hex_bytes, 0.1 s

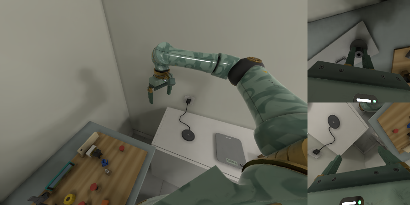R 36 338 424, 1 100 0, -79 1 -61, 110. L -655 617 -92, 0 100 0, 74 -1 68, 21. Base. Camera 1527, 0 67 74, 100 0 0

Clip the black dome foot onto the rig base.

8008008008008008000008027FF806800800800FEF800800800
